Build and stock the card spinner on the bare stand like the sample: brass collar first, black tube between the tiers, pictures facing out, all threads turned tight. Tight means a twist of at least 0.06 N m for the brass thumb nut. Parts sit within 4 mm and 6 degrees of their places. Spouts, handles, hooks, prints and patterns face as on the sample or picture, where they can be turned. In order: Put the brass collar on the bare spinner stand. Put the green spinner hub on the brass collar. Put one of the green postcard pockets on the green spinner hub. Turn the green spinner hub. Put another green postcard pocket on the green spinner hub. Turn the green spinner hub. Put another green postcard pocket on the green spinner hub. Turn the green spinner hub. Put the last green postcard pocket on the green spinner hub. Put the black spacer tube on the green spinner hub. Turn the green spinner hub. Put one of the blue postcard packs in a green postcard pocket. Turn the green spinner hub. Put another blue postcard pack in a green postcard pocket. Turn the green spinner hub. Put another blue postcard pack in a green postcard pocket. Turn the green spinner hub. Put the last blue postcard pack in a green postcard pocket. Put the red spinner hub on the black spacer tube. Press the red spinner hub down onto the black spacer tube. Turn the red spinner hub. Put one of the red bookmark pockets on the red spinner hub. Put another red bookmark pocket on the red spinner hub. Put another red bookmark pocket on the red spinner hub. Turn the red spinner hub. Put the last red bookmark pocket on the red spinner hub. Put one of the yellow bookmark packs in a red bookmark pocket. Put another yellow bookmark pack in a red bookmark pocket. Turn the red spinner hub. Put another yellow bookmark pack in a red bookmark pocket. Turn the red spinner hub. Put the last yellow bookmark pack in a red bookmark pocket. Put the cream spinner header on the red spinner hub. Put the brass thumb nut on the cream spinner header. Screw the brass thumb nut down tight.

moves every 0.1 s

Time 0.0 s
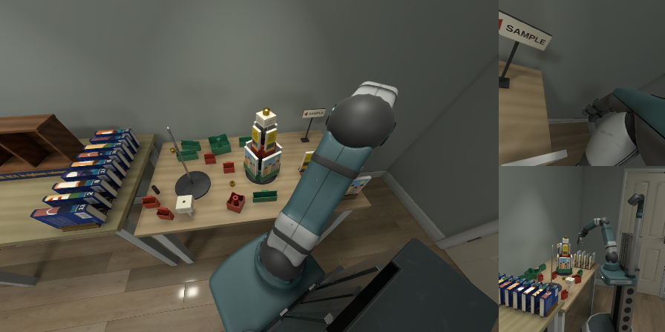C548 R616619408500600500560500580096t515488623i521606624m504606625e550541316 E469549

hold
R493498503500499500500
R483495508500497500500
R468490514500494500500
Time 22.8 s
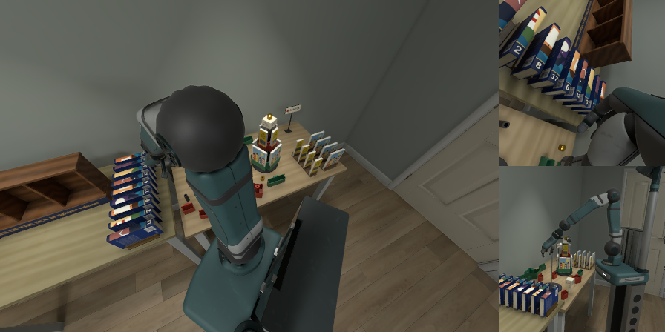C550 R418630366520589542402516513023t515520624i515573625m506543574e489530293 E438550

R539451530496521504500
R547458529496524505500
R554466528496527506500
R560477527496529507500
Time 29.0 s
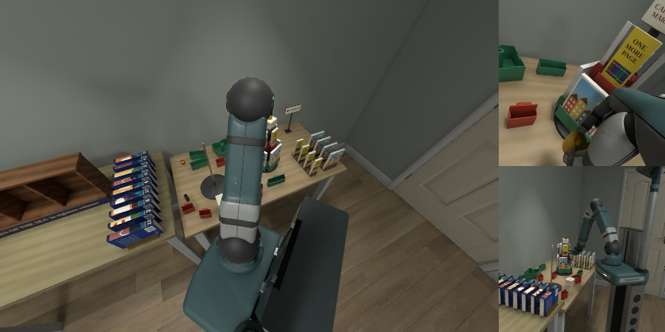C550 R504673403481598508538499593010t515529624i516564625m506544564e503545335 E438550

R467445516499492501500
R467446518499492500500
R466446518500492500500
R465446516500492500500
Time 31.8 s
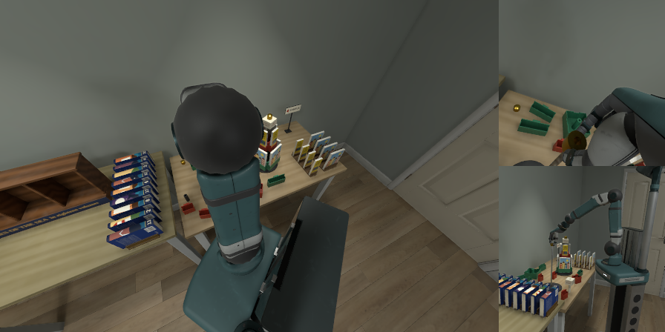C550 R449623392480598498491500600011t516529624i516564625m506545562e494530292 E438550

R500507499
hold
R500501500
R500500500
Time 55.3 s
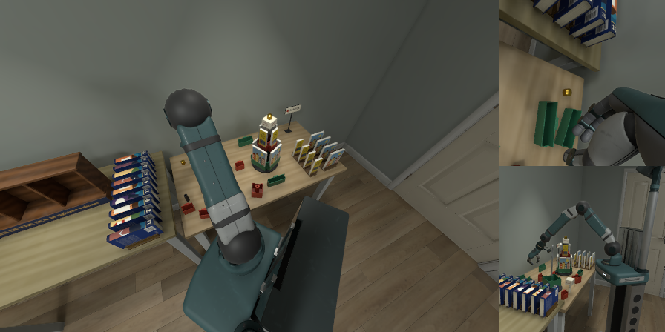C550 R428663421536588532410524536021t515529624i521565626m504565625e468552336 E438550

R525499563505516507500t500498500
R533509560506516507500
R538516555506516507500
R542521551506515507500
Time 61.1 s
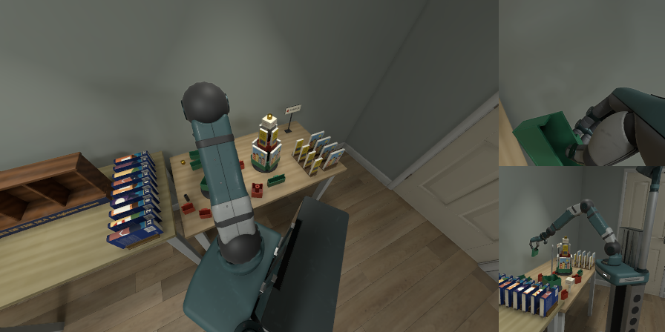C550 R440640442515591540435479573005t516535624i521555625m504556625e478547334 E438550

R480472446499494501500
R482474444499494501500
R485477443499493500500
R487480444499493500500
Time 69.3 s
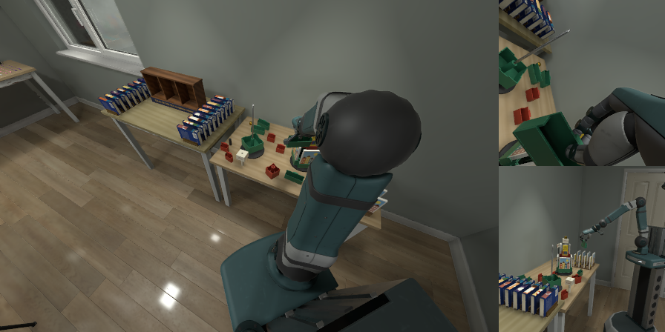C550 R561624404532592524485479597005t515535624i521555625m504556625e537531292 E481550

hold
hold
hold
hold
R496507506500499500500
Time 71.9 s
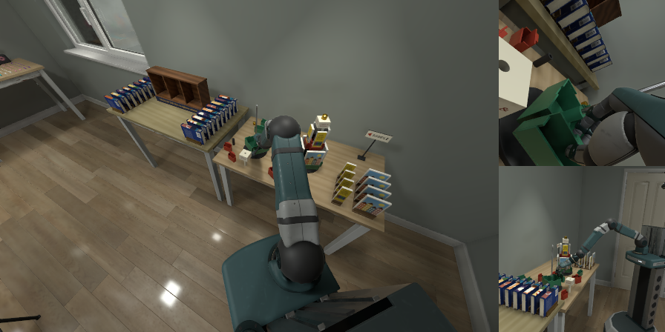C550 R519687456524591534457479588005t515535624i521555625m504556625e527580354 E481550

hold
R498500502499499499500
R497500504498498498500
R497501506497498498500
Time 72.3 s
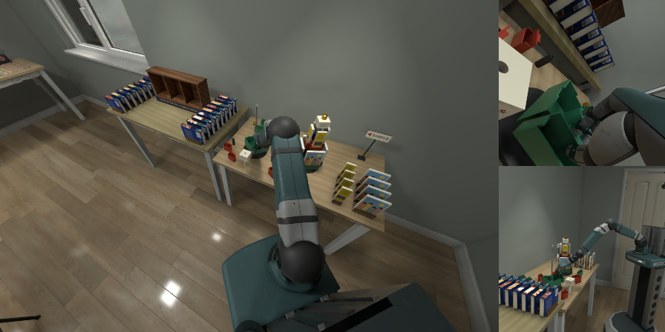C550 R518687457525591532455482587005t515535624i521555625m504556625e527580354 E481550

R497501506497498498500
R496501505497498498500
R496501505497498499500
R497501505497499499500
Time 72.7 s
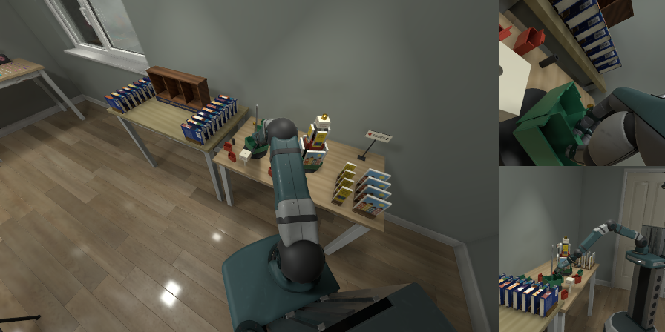C550 R517688459527592529452487587005t515535624i521555625m504556625e526582355 E481550

R498501505498498499500
R498504503499499499500
R499508501
R500509500
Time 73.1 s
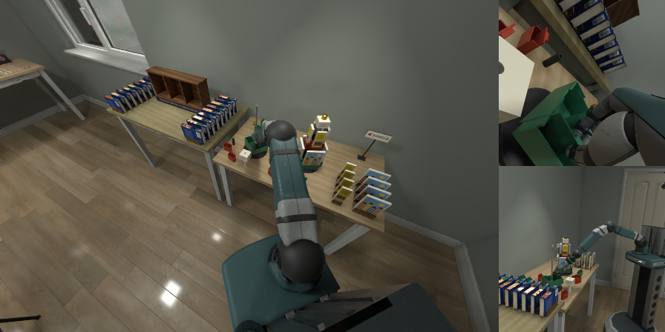C550 R516690460527592527451489587005t515535624i521555625m504555625e526585356 E481550

R500509500
R500509500
R500509500
R500505500
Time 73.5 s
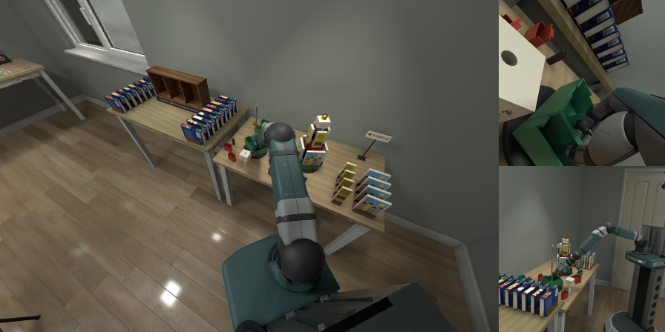C550 R516694460527592527451489587005t515535624i521555625m504555625e526588357 E481550

hold
hold
Rt500506498i500497499m500498499
Rt500499500i500499500m500499500
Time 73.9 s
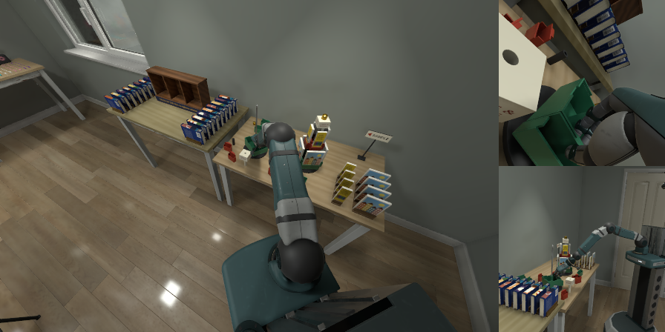C550 R516694460527592528451489587006t515534624i521555625m504555625e526588357 E481550

Rt500498500i500502500m500502500
Rt500497500i500504500m500504500
R500499500t500491500i500513500m500512500
R500497500t500482500i500521500m500520500
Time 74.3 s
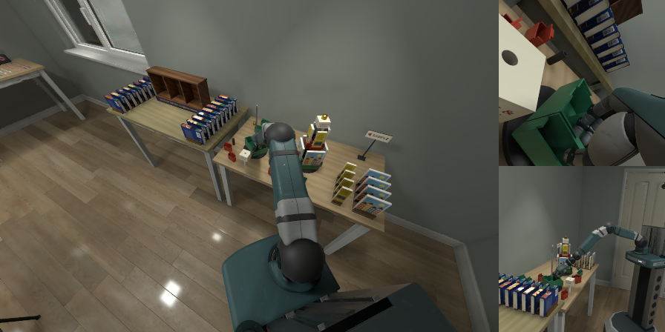C550 R516694460527592528451488587022t515527624i521564625m504564625e526588357 E481550

R500489500t500486500m500517500
R498479499m500514501
R489471490498502504500m500513501
R480468484495506509500m500509501
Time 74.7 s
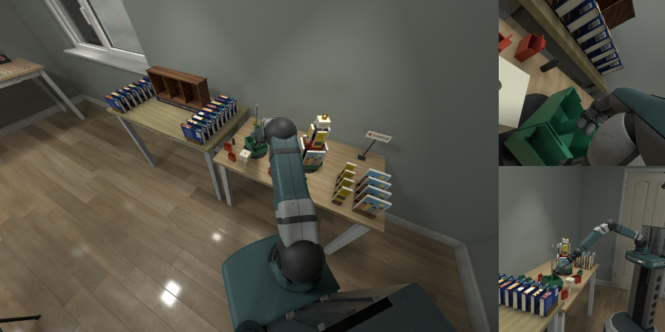C550 R513685457524594525454488588048t515516624i521578625m504580625e525581355 E481550

R470474500493509513500m500502500
R465483525492511514500m500498500
R468492539492511513500m500497500
R474495539493511511500
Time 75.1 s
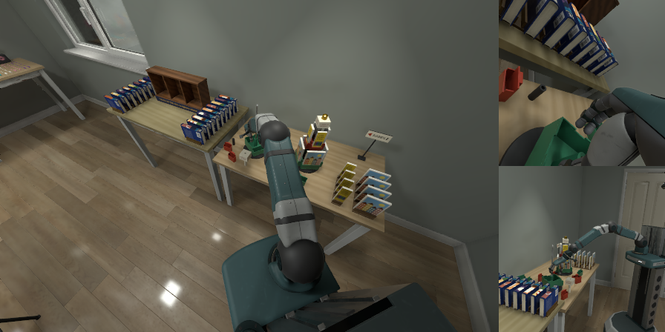C550 R500678466509599512470491595048t515515624i521578625m504579625e521585355 E481550

R481498532494512511500m500499500
R486503524494514512500m500499500
R494510510493517513500
R501517496493519513500
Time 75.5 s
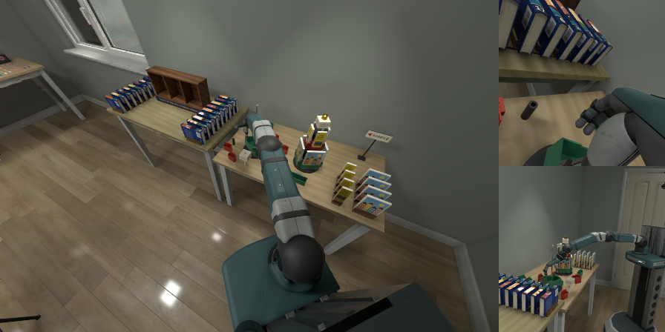C550 R495681473493600501492499600048t515515624i521578625m504578625e519604360 E481550

R507521488495515510500
R509524486497510506500
R509524490498505503500
R507522495
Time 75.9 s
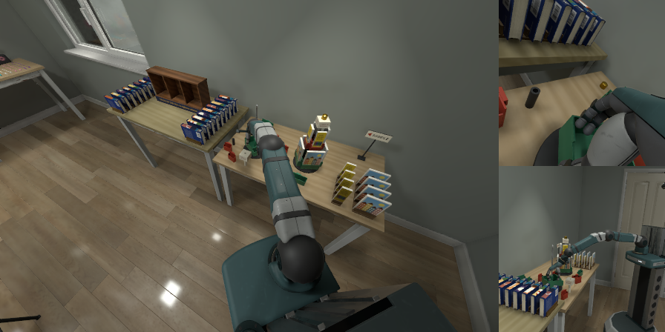C550 R498691468485599497505503600048t515515624i521578625m504578625e521603360 E481550

R503514494499498498500
R499505492498496497500
R498498490496495497500
R499498489495495496500
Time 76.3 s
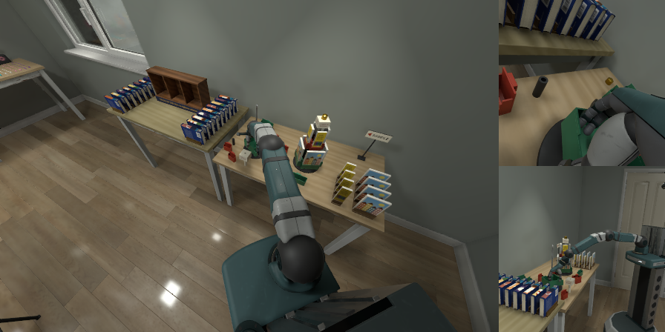C550 R498693465489599493500507600048t515515624i521578625m504578625e520603360 E481550

R501498489495494496500
R502498488496494496500i500500501
R503498488496495496500
R504498489495495496500
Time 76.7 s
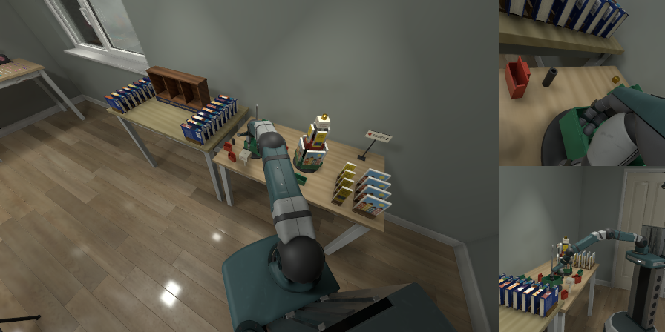C550 R499692460495599487493513599048t515515624i521579626m504578625e520599360 E481550

R506499489495494496500
R507499490495494496500
R507499491495495496500
R506497493495496497500i500499499
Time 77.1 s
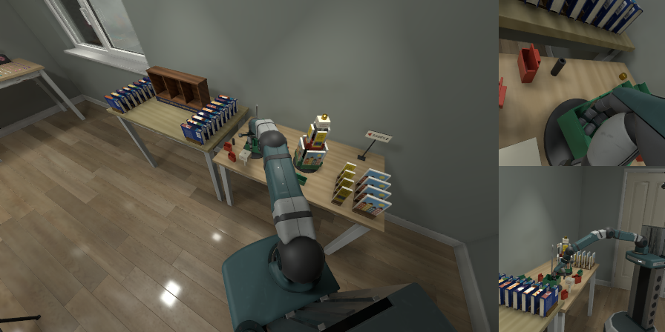C550 R503692455502598479486521597048t515515624i521579626m504578625e521597359 E481550

R504490499i500498499
R501483504
R500480506
R499483505i500501500
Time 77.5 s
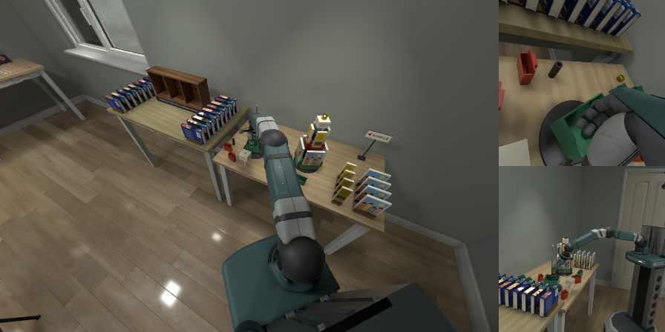C550 R503685457503597478486522596048t515515624i521578625m504578625e522596359 E481550

R500490502i500501500
R500496501
R500499500
hold
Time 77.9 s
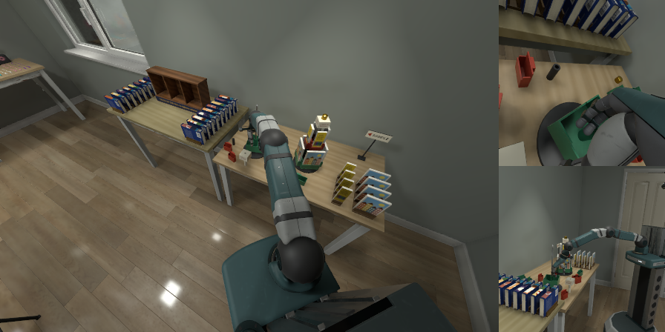C550 R503683457503597478486522596048t515515624i521578625m504578625e522596359 E481550

R500500499t500506500i500495500m500494500
R501498495501500500500t500512500i500488500m500488500
R503495488502501500500t500511500m500489500
R507491477503502501500t500503500i500499500m500499500
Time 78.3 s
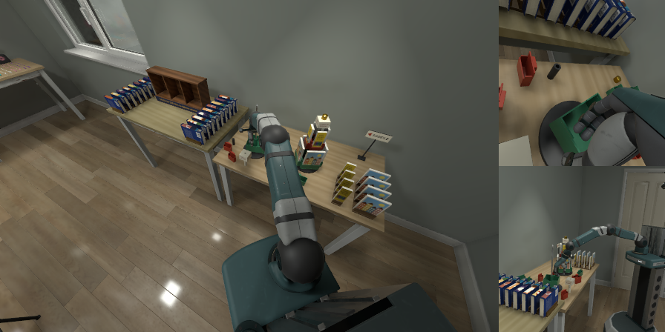C550 R504682454503598480486521597027t515526624i521568625m504567625e522590358 E481550

R512489466504503501500t500507498i500497499m500498499
R519487455506504501500t500500499i500499500m500499500
R526486448506505502500t500504499i500496500m500496500
R533486444506507502500t501507498i500494499m500496499
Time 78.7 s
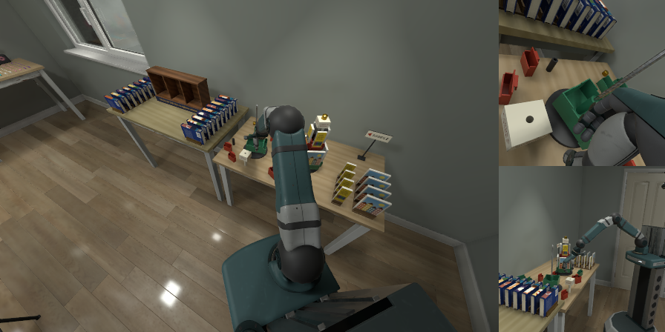C550 R513676435499599489492511599022t515529623i521566625m504566625e526567347 E481550

R538488443507509502500t501510498i500493499m500496499
R545490446508511502500t500497501i500501500m500500501
R551492452508513502500t500499501i500500501m500499500
R559495461509515502500t499493502i500504501m500502500
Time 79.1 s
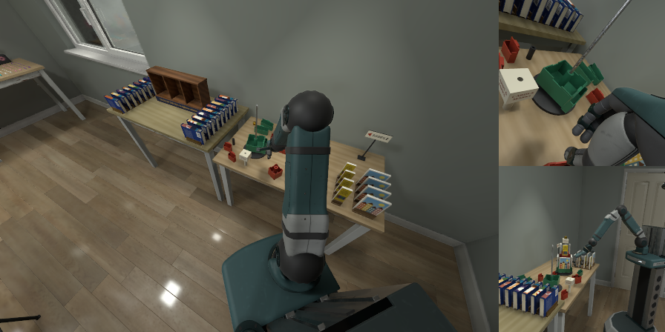C550 R532672415495600503509498600017t516532623i521563625m504564625e534551333 E481550

R565500470510517501500m500502500
R568506480510517501500
R569512487511518501500
R568521489511517500500
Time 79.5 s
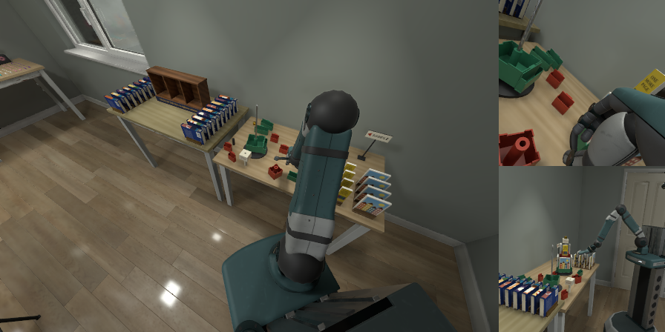C550 R559674408495598520533482593023t515528624i521566625m504566625e545549330 E481550

R565528488511516499500
R553533485510514499500
R540533482509511499500
R525527482507508499500
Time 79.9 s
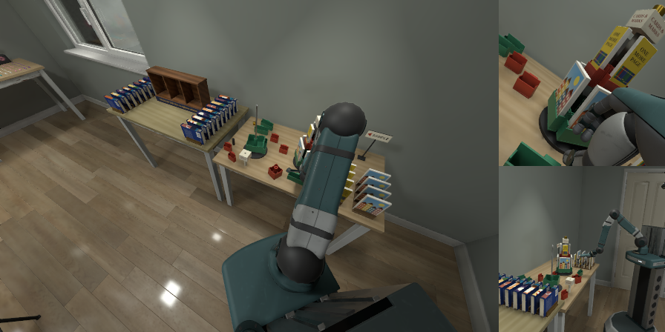C550 R578686403501594534549470582023t515528624i521566625m504566625e557560338 E481550

R515519485504505499500
R507510492
R503504497501501500500
hold
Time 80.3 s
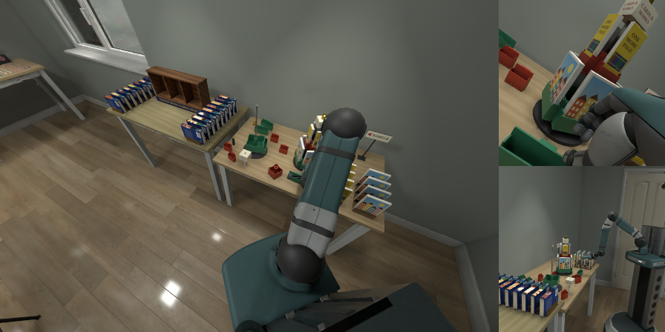C550 R580690400502593537552467579023t515528624i521566625m504566625e561565340 E481550

hold
R495506507500498500500
R490512514500497500500
R489518516500496500500
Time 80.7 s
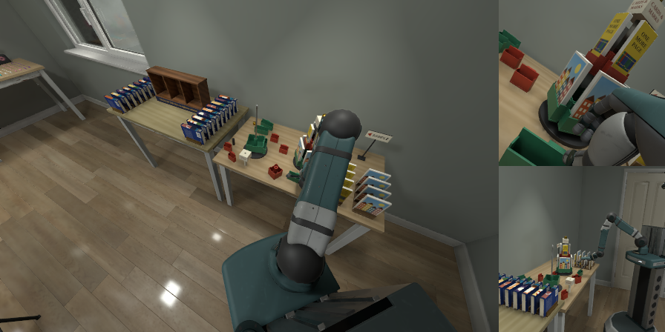C550 R578693404501593537549467581023t515528624i521566625m504566625e560567342 E481550

R490520514500497500500
R494520508500498500500
R497517503
R499510500
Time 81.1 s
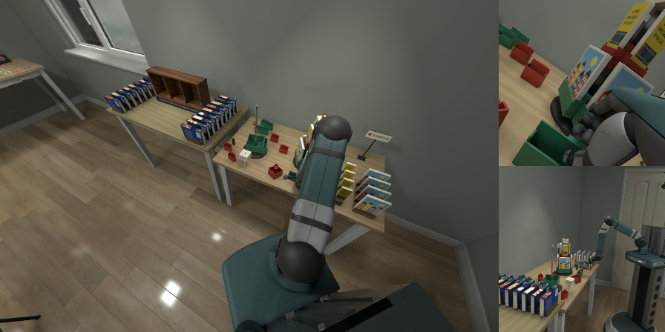C550 R576701406500593537547467582023t515528624i521566625m504566625e560575347 E481550

hold
hold
hold
Rt500505500i500496500m500495500
hold
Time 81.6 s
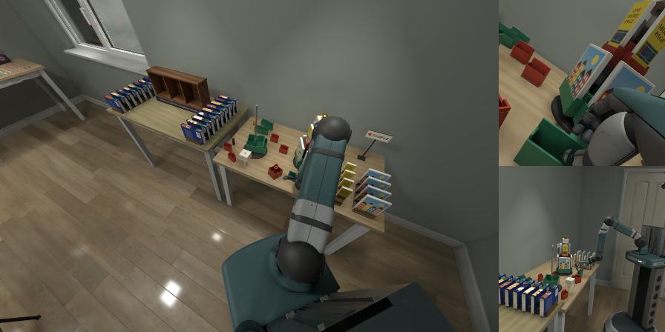C550 R576701406500593537547467582019t515530624i521564625m504563625e560576348 E481550

Rt500505500i500496500m500495500
Rt500504500i500496500m500495500
Rt500504500i500496500m500495500
Rt500504500i500495500m500495500
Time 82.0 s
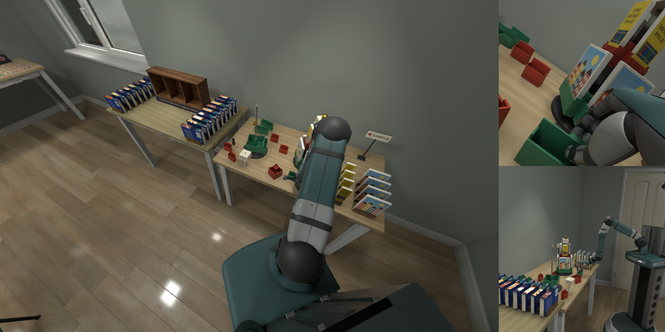C550 R576701406501593537547467582009t515534624i521559625m504558625e560575348 E481550

Rt500499500i500495500m500497500
Rt500502499i500499499m500499499
R500500500t501508497i500497498m500498498
Rt501514495i500495497m500497498
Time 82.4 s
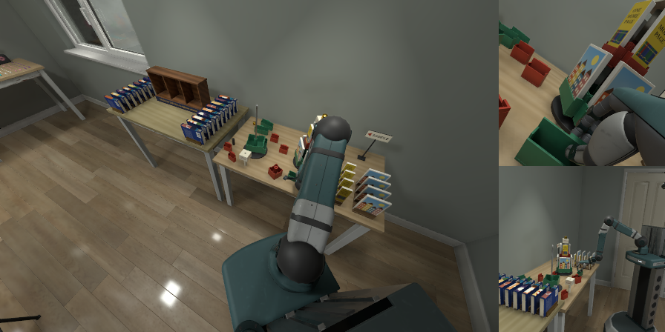C550 R576701406500593537547467582007t516535624i521558625m504557625e560575348 E481550

R500496500i500493498
R500490500
R497478504500499500500t501511497i499493498m500496499
R492463511500498500500
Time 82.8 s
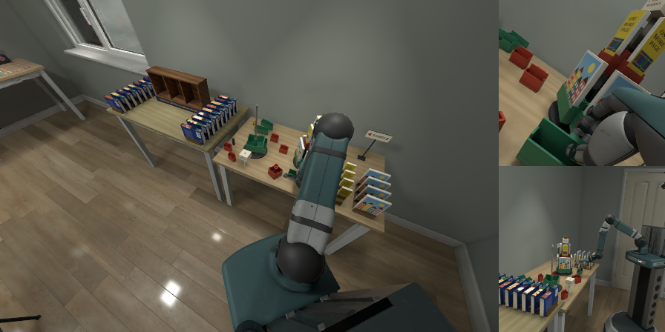C550 R575695407500593537547467582006t515536624i521557625m504556625e559572346 E481550

R487451519500496500500
R482445525500495500500
R480442527500495501500
R482439528500495501500
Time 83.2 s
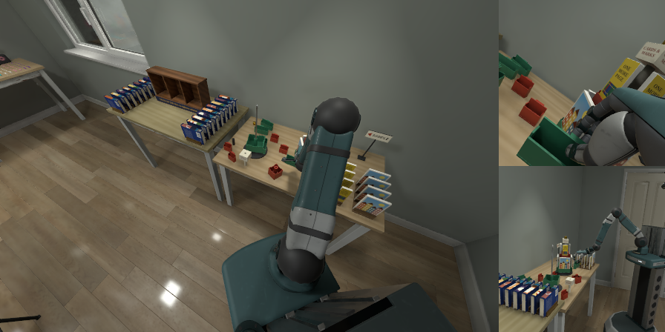C550 R568672418497593537541468585006t515536624i521557625m504556625e551556336 E481550

R485438527500496500500
R488438526500497501500
R493437525501498501500
R498437524
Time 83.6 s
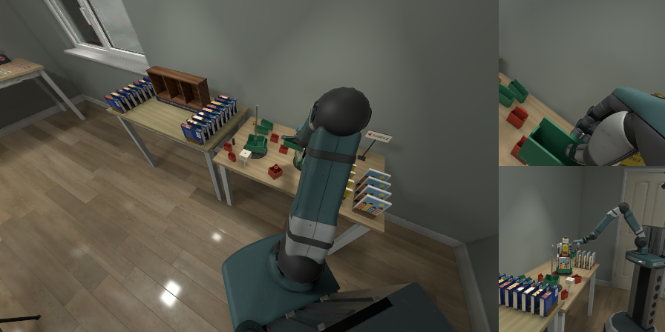C550 R564646428495593537538467586006t515536624i521557625m504556625e545545324 E481550

R503437524
R509437524500501501500
R515438523500502501500
R521439521501503500500
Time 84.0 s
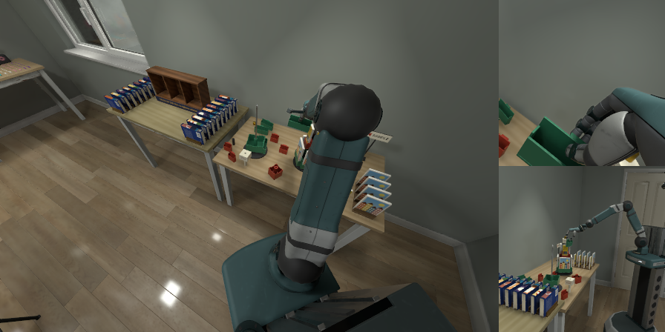C550 R568619438495593537540468586006t515536624i521557625m504556625e544540317 E481550

R527442521501504500500
R534445522501505501500
R540453524501506501500
R547464528501506501500
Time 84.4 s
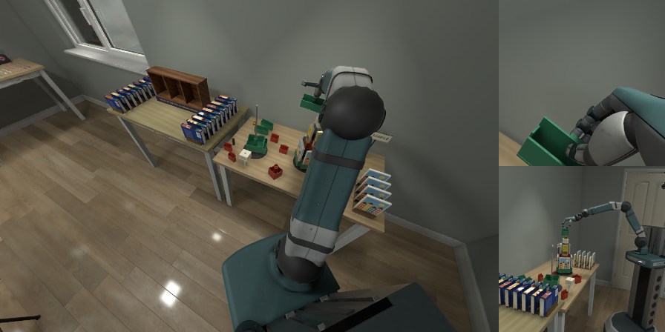C550 R583598448497592538547468582006t515536624i521557625m504556625e547542319 E481550

R541487534501505501500
R526518540
R504541540502499500500
R484551533502497500500
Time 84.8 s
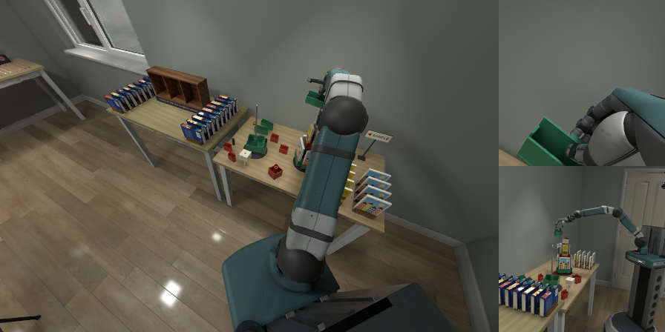C550 R590606463496592539549468581006t515536624i521557625m504556625e553554333 E481550

R469552525501495500500
R460552519501494500500t500511496
R455550514501493500500
R452548509501493500500
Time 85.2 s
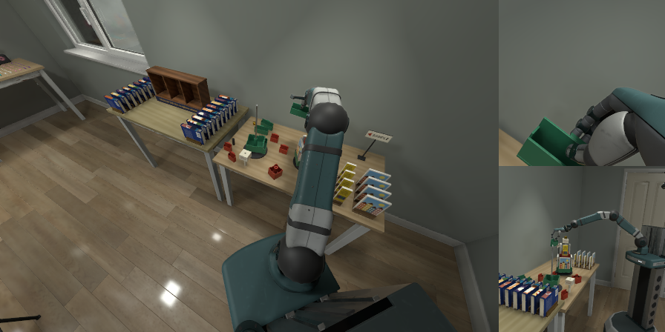C550 R573627471493592539541467585006t515536624i521557625m504556625e550562342 E481550

R449545505501493501500
R446544501500493501500
R445541497500492501500
R445539493500492500500
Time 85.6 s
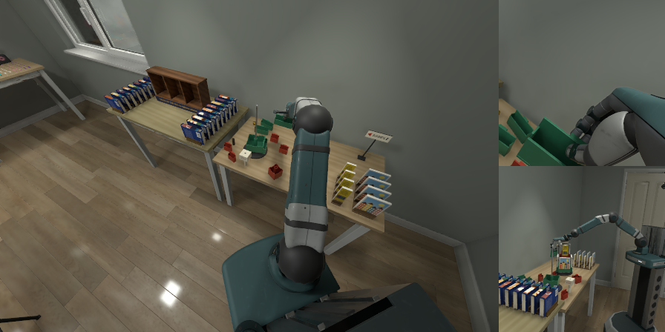C550 R551646470488592538533467589006t515536624i521557625m504556625e543566346 E481550

R444538490500492500500
R443537486500492501500
R443535482500492501500
R444533478500492500500
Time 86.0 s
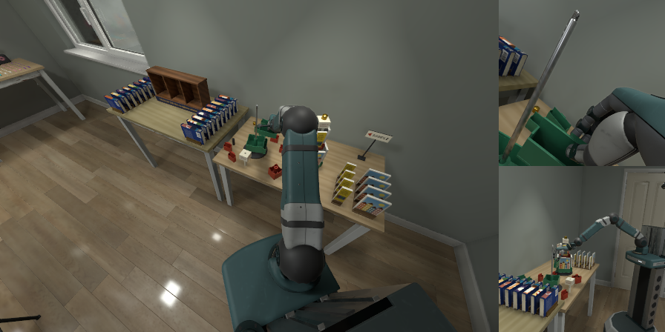C550 R528661464483592537522467592006t515536624i521557625m504556625e535568348 E481550

R446533475500492500500
R448534472500492501500
R459537477500494501500
R477542487500496500500
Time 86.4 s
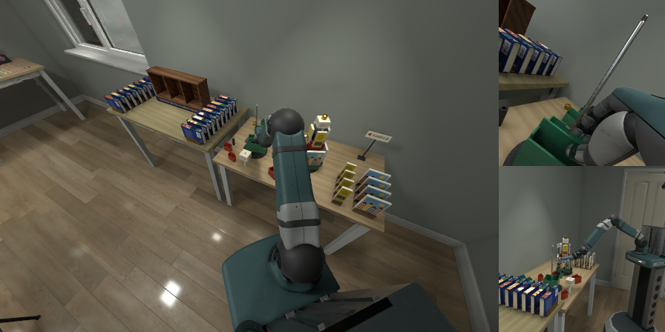C550 R510676454479591535513467593006t515536624i521557625m504556625e527571350 E481550

R492539496
R498529499
R499517500
hold
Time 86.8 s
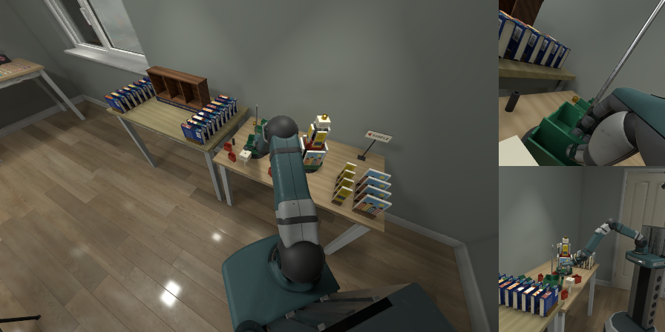C550 R509687453479591535512467594006t515536624i521557625m504556625e526579354 E481550

hold
R500499500
R500499499499500500500
hold
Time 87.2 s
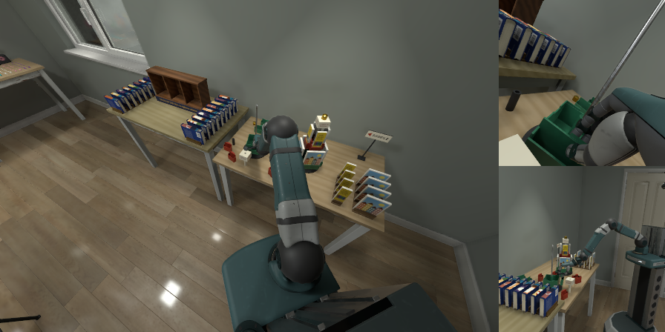C550 R509687453479592534512468594006t515536624i521557625m504556625e526579354 E481550

hold
hold
R500500503499500500500
R500501507498501500500
R501501508497501501500
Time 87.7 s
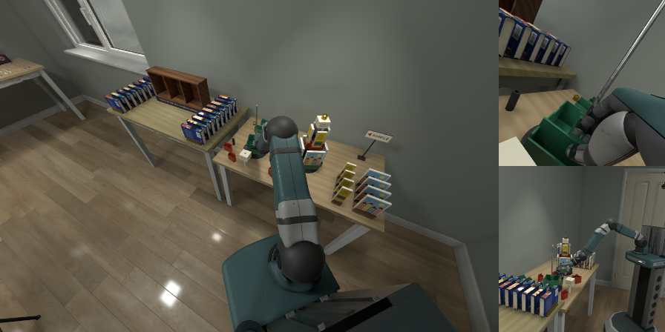C550 R509687454479592533512469594006t515536624i521557625m504556625e526580354 E481550

R501500508497501500500
R501500507497500500500
R500500507497501500500
R500501507497501500500
